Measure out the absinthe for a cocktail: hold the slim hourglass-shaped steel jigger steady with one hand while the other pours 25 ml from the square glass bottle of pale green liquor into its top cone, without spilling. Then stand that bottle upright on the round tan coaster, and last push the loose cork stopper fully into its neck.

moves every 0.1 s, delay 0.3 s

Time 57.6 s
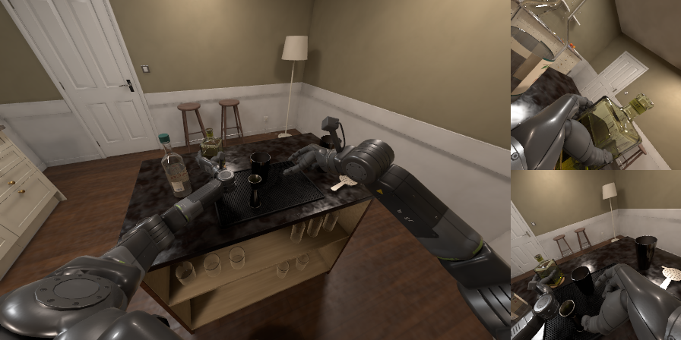C537 R528578357428564525533500594040t515509624i515585625m506544574r490540566l479539559e602583267 L448610425502505600600502498083t515500624i520401625m503405626r486404622l471403606e428609313

Lt501500500m500497500r500497500l500498499
Lt501505500i500499500m500495500r500494500l500496498
Lt502509499i501497500m501491500r501493500l500494497
Lt501509498i502497499r501493499
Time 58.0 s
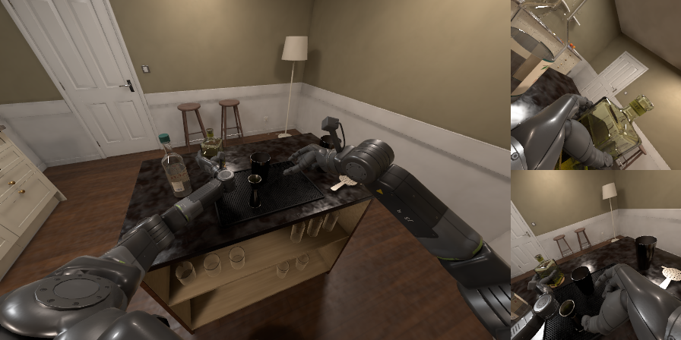C537 R528578357428564525533500594040t515509624i515585625m506544574r490540566l479539559e602583268 L447609425502504600600502498088t514504624i519398625m503403626r486403622l471401605e428609313

Lt501504499i502497499
Lt500501500l501499499
Li500499500
Li500501500
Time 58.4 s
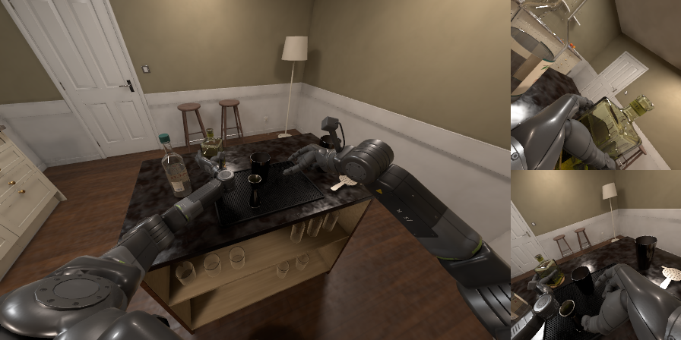C537 R528578357428564525533500594040t515509624i515585625m506544574r490540566l479539559e602583268 L447609425502504600600502498096t515512623i521395624m503394626r487395622l471396603e428609314

hold
Li500501500
L500498497500500499500
L499497495
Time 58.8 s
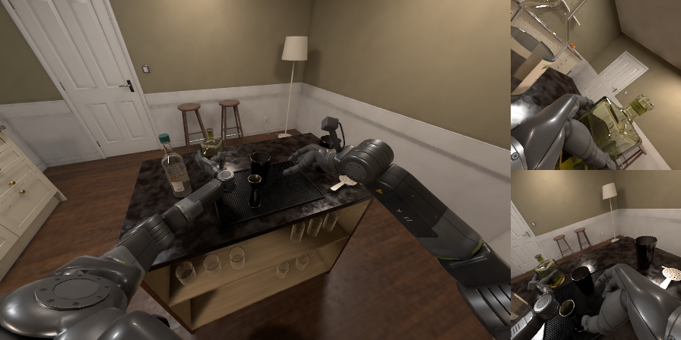C537 R528578357428564525533500594040t515509624i515585625m506544574r490540566l479539559e602583268 L447609425502504600600502498096t515513623i521394624m503394626r487394622l473399604e428609314

L498495491500500499500
L498494487
L499492482
L499489478
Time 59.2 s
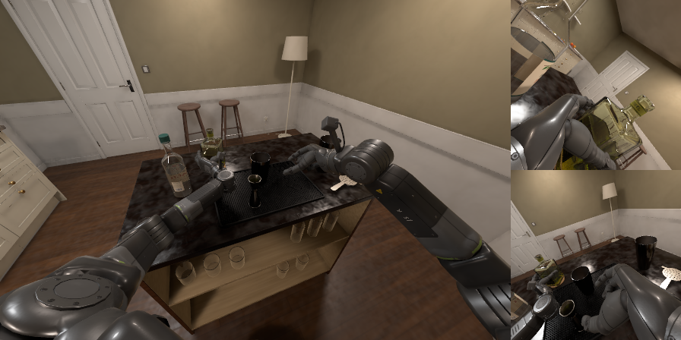C537 R528578357428564525533500594040t515509624i515585625m506544574r490540566l479539559e602583268 L447609424502505600600501498096t515512623i521394624m503394626r487394622l473399604e427609313

L501485475500500500500
L504483473
L511484473499502500500e489499494
L517488474499504500500e492500495
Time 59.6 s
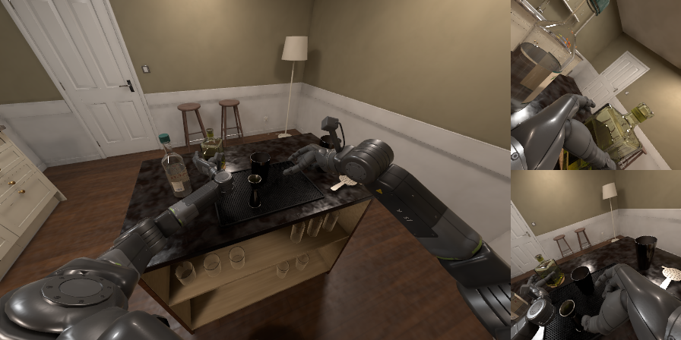C537 R528578357428564525533500594040t515509624i515585625m506544574r490540566l479539559e602583268 L447606417502505600600500498096t515512623i521394624m503394626r487394622l473399604e421610309

L523494477497506500500e495501496
L526499478496507500500
L524504477494507500500
L519509475491507500500
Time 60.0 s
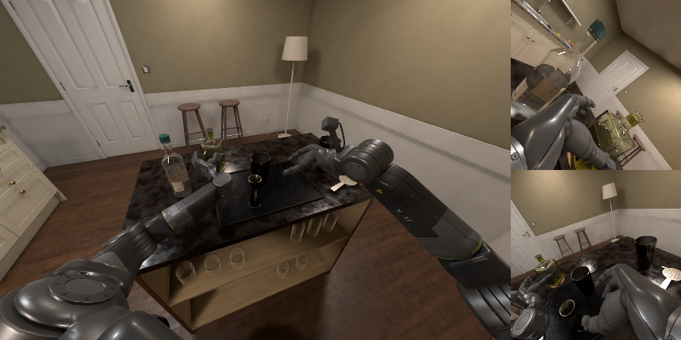C537 R528578357428564525533500594040t515509624i515585625m506544574r490540566l479539559e602583268 L451601407506506600600500494096t515512623i521394624m503394626r487394622l473399604e418610307

L509510470488504500500
L499508464487501500500e493509484
L489505458485498501500e497518476
L481503454484495502500e503524470
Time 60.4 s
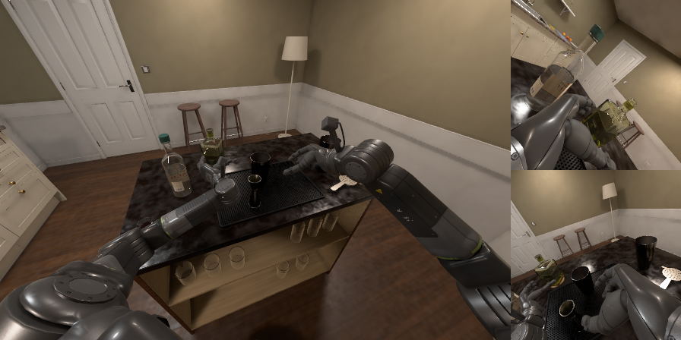C537 R528578357428564525533500594040t515509624i515585625m506544574r490540566l479539559e601583268 L460604397515517597599499485096t515512623i521394624m503394626r487394622l473399604e416612303

L476502452483494502500e508527467
L475503452483493502500e513527467
L475505454484493502500e516526466
L475506457486493502500e519524466
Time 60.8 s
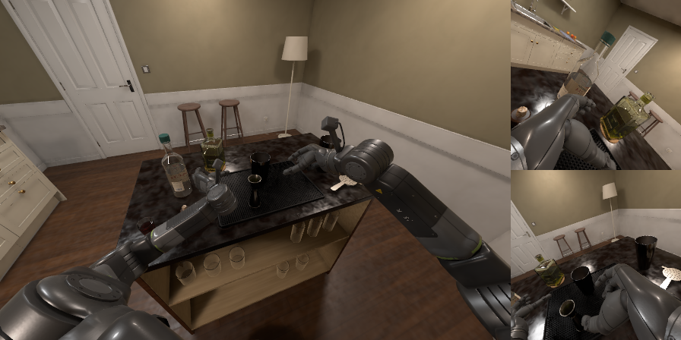C537 R528578357428564525533500594040t515509624i515585625m506544574r490540566l479539559e602583268 L455607380511537592599497489096t515512623i521394624m503394626r487394622l473399604e416620292

L475508462488494502500e518522464
L477510469491496502500e516518465
L480511476494497501500e513514467
L484510483497498501500e511511471
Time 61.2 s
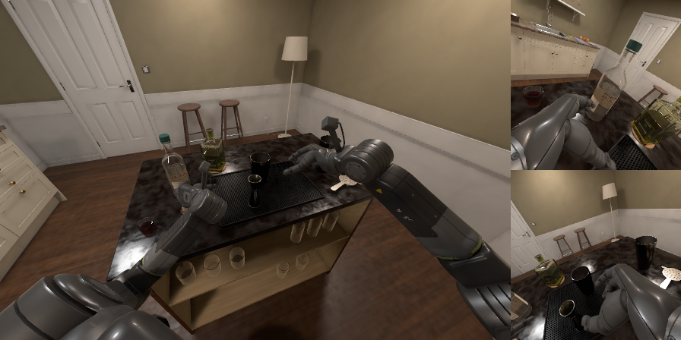C537 R528578357428564525533500594040t515509624i515585625m506544574r490540566l479539559e601583268 L445611363503556582600498497096t515512623i521394624m503394626r487394622l473399604e422630279

L489508489498498500500e510508477
L493506494e508505484
L497503497e504502491
Le501501496
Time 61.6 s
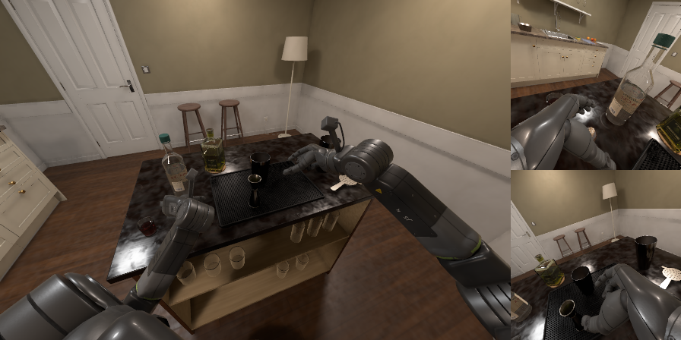C537 R528578357428564525533500594040t515509624i515585625m506544574r490540566l479539559e601583268 L437615354500563578600499501096t515512623i521394624m503394626r487394622l473399604e427635267

hold
hold
hold
hold
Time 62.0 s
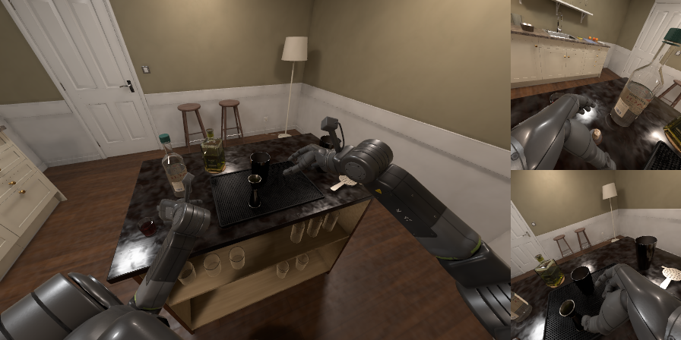C537 R528578357428564525533500594040t515509624i515585625m506544574r490540566l479539559e601583268 L435617353499563577600499502096t515512623i521394624m503394626r487394622l473399604e428635265

L501499500
hold
hold
hold
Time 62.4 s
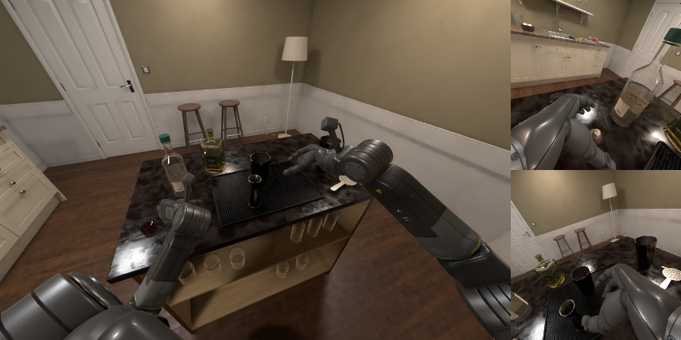C537 R528578357428564525533500594040t515509624i515585625m506544574r490540566l479539559e601583268 L436617353499563577600499502096t515512623i521394624m503394626r487394622l473399604e428635265

Lm501501500
Li498500500m500513500r500506501l499498499
Li496500500m501542488r500532498l500515505
Li495500500m501557465r502561474l504547498
